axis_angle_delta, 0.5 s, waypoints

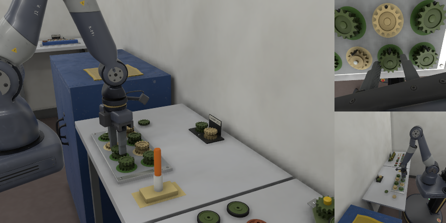R 318 -98 842, -1 0 -100, -4 -100 0, 42. Base. Camera -113 -849 1275, 59 72 -36, 77 -64 -1

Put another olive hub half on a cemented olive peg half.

position: 0.1 0.0 -0.4; rotation: -0.34 -0.94 -0.09 0.1; gripper: 5.4
base: 0.0 0.0 0.0
